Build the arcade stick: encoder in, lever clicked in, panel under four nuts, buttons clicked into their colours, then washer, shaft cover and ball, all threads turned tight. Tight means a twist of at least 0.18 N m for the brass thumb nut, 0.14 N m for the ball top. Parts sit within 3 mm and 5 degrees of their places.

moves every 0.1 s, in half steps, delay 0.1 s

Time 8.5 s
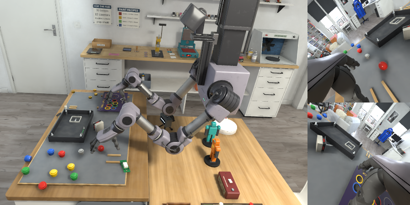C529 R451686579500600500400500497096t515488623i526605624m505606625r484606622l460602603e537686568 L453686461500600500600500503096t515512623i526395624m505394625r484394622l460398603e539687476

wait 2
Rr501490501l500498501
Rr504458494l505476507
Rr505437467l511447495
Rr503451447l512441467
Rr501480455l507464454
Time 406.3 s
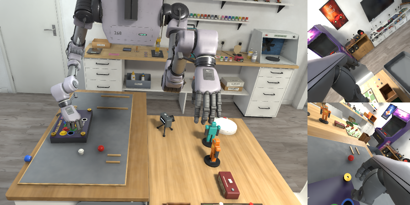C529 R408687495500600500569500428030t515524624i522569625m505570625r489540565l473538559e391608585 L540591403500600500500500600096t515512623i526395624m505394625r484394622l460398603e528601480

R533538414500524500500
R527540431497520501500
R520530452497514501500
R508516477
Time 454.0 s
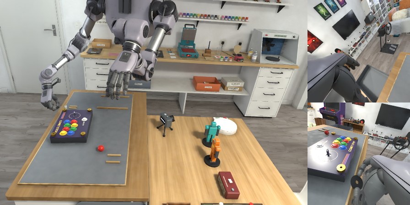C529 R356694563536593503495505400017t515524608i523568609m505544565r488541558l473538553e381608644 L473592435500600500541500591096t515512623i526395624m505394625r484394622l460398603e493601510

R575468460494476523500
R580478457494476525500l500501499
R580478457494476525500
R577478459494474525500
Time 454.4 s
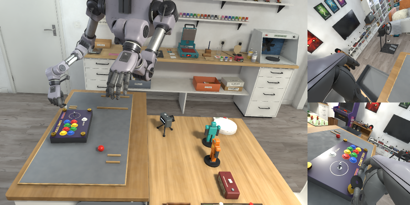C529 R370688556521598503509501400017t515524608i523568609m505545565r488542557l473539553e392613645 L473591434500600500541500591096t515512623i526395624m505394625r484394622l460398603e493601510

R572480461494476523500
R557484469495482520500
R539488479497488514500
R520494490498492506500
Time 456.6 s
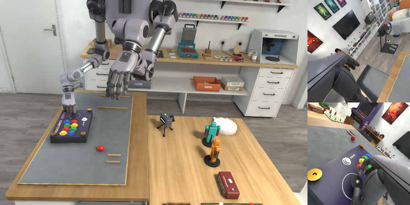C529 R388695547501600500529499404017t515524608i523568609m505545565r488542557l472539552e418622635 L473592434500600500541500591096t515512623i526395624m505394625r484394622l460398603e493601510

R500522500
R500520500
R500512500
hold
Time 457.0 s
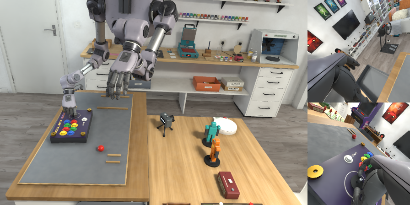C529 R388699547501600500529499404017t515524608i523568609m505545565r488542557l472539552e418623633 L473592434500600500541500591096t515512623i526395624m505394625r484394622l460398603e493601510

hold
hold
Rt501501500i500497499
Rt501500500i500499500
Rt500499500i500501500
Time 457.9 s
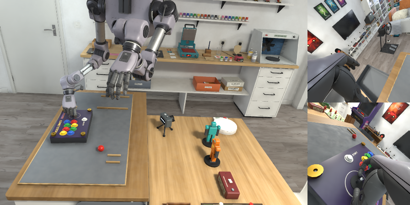C529 R388699547501600500529499404021t515521608i523570610m505544566r488542558l473539553e418623633 L473592434500600500541500591096t515512623i526395624m505394625r484394622l460398603e493601510

R500460500m500500506r500499506l500499505
R500450500i500501500m500500505r500499505l500499504
R500452500m500499503
R500470500
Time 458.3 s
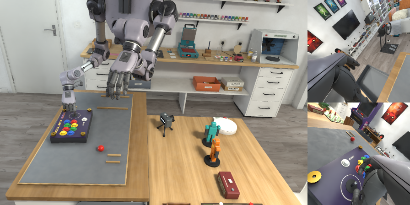C529 R388690547501600500529499404023t515520608i523572609m505544573r489540565l473538558e418622636 L473592434500600500541500591096t515512623i526395624m505394625r484394622l460398603e493601510

R500490500m500500501
hold
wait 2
Rt500498503i500504505m500500504
Rt500490512i501514514m500505523
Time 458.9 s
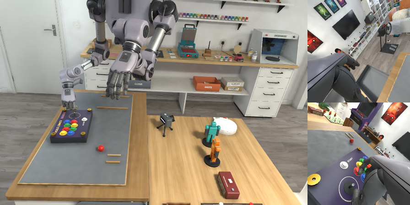C529 R388688547501600500529499404024t515520609i523574611m505544575r489540566l473537559e417621637 L473592434500600500541500591096t515512623i526395624m505394625r484394622l460398603e493601510

Rt500478515i502525514m500525542
Rt500474510i502523508m500549542
Rt500479503i502517501m500550526
Rm500535506
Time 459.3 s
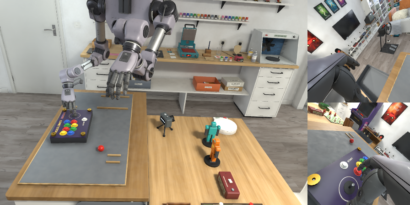C529 R388688547501600500529499404080t515495624i525601625m505580623r489540566l473537559e417622637 L473592434500600500541500591096t515512623i526395624m505394625r484394622l460398603e493601510

Rm500518500
hold
hold
hold
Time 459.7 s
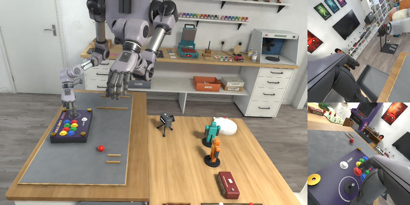C529 R388688547501600500529499404096t515488623i526606624m505606625r489540566l473537559e417622637 L473592434500600500541500591096t515512623i526395624m505394625r484394622l460398603e493601510

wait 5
R491490514500502500500t500508501i499493501m500497500
R480480529500506500500t500511501i499490501m500493500
R462476550499510502500t500512501i499489501m500490500
R450480567500514500500t500511500i499490500m500490500
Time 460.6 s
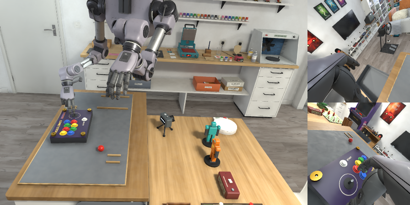C529 R385685551501600500526499404086t515497624i525597625m505601625r489540566l473538559e415620641 L473592434500600500541500591096t515512623i526395624m505394625r484394622l460398603e493601510

R443492580502514501500t500511500i499490500m500490500
R441504581500516500500t500511500i499490500m500490500
R441514581500516500500t500511500i499490500m500489500
R444520578499514502500t500511500i499489500m500489500
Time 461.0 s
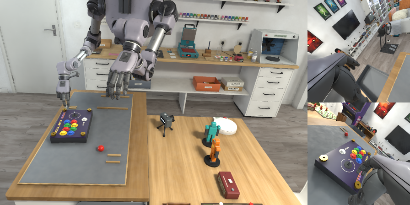C529 R372684568501600500515500401060t515511624i524584626m505587625r489540566l473538559e399607658 L473592435500600500541500591096t515512623i526395624m505394625r484394622l460398603e493601510

R448534573501514503500t500510500i499489500m500489500
R452546566502514501500t500509500i499489500m500489500
R465544547500510500500t500508500i499495500m500489500
R476534532499506502500t500503500i499495500m500495500
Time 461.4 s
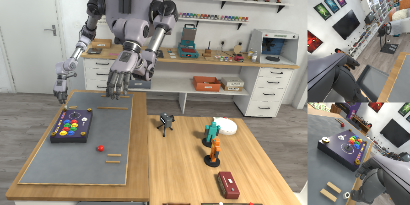C529 R360693584501600500504500400031t515524625i522569626m505571625r489540566l473538559e388597665 L473592434500600500541500591096t515512623i526395624m505394625r484394622l460398603e493601510

R491518514t500503500m500495500
Rt500505499i500496499m500497499
R498500499t501517495i499491497m500491497r500500498l500500498
Rt500501500i500499500m500499500r500500501l500500501
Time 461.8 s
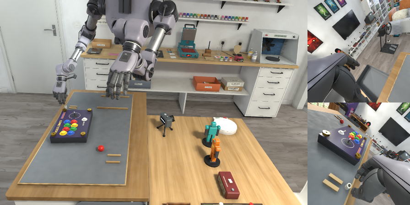C529 R359695586500600500503500400016t516533623i522563624m505565624r489540565l473538559e388597665 L473592434500600500541500591096t515512623i526395624m505394625r484394622l460398603e493601510

R500500500t499495501i500503501r500500501l500500501
Rt499492502
hold
hold
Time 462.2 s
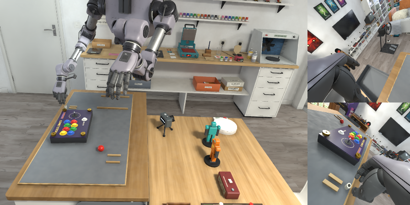C529 R359695586500600500503500400022t515528624i522566625m505566625r489540566l473538559e388597665 L473592434500600500541500591096t515512623i526395624m505394625r484394622l460398603e493601510

R504510499
R510522501
R513532500
R510540501
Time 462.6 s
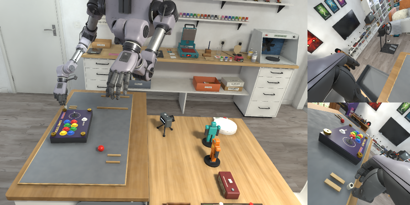C529 R360698586500600500503500400023t515528624i522566625m505566625r489540566l473538559e390599664 L473592434500600500541500591096t515512623i526395624m505394625r484394622l460398603e493601510

R504536499
R503524499
R500512500
hold
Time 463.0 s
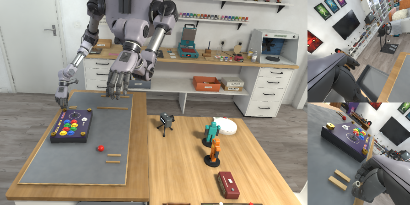C529 R361705585500600500503500400023t515528624i522566625m505566625r489540566l473538559e394604660 L473592434500600500541500591096t515512623i526395624m505394625r484394622l460398603e493601510

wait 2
Rt500502500i500499500m500499500
R500500500t500505500i500495500m500495500
hold
Rt500504500i500495500m500495500
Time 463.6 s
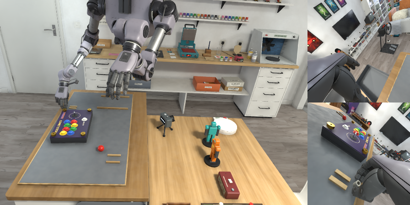C529 R361705586500600500503500400017t515531624i522563625m505563625r489540566l473538559e394604660 L473592434500600500541500591096t515512623i526395624m505394625r484394622l460398603e493601510

Rt500504500i500495500m500495500
Ri500495500m500495500
Rt500504500i499495500m500495500
Rt500502499i500499499m500499499
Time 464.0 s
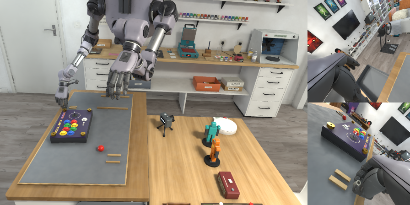C529 R361705586500600500503500400009t515534625i521558626m505558626r489540566l473538559e394604660 L473592434500600500541500591096t515512623i526395624m505394625r484394622l460398603e493601510

Rt501507498i500497499m500498499r500500499l500500499
Rt501511496i500496498m500496497r500500497l500500497
R500496500t501511496i500494498
R500478500t501511497i499493498m500494498r500500497l500500497
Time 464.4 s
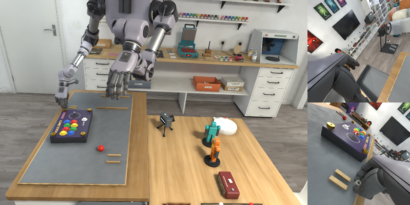C529 R361705586500600500503500400006t515536624i521558625m505557625r489540564l473538557e394604660 L473592434500600500541500591096t515512623i526395624m505394625r484394622l460398603e493601510

R502458494t501510497m500495498r500500497
R517442474500498500500r500500497l500500498
R536434449r500500497l500500498
R548436432500496500500
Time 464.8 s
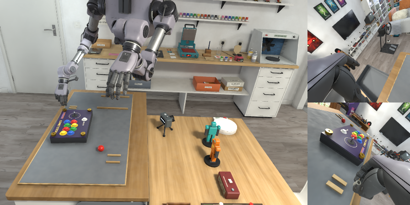C529 R364695582500600500504500400006t515536624i521557626m505557625r489540560l473538555e394601664 L473592435500600500541500591096t515512623i526395624m505394625r484394622l460398603e493601510

R553444425501496498500r500501497l500501498
R555460419501496498500
R559470412500494500500
R559476412500494500500r500501499l500501499
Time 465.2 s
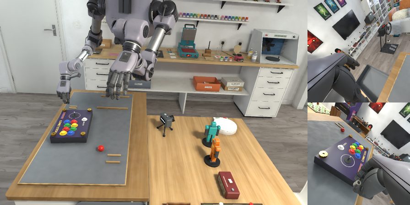C529 R375684565500600500507500400006t515536624i521557626m505557625r488541557l473538552e408611656 L473592435500600500541500591096t515512623i526395624m505394625r484394622l460398603e493601510

R556478415498494499500
R543484434
R532488454500496500500r500501499l500501499
R517492476
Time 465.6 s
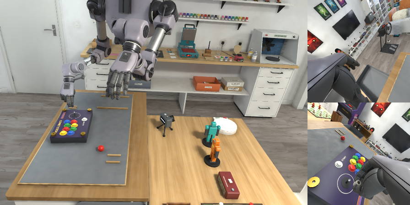C529 R387680549500600500510500401006t515536624i521557626m505557625r488542556l472539552e423620641 L474591434500600500541500591096t515512623i526395624m505394625r484394622l460398603e493601510

R505498491
R500500500
hold
hold
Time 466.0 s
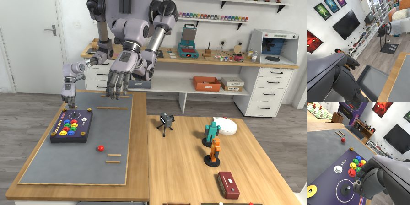C529 R388680547500600500512500401006t515536624i521557626m505557625r488543556l472540551e424621639 L473592435500600500541500591096t515512623i526395624m505394625r484394622l460398603e493601510

hold
R503520503499500497500
R507538504497500497500
R507542504
R504534501498500499500
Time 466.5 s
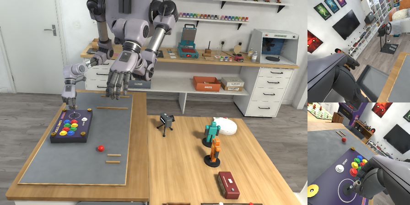C529 R389684548501600499511499401006t515536624i521557626m505557625r488543556l472540551e424620640 L473592434500600500541500591096t515512623i526395624m505394625r484394622l460398603e493601510

R500524500
R500518500
R500510500
hold
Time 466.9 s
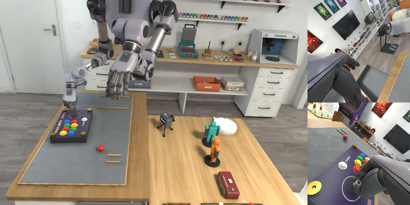C529 R389690548501600498512498401006t515536624i521557626m505557625r488543556l472540551e424621639 L473592434500600500541500591096t515512623i526395624m505394625r484394622l460398603e493601510

hold
R500508500
R500514500
R500518500
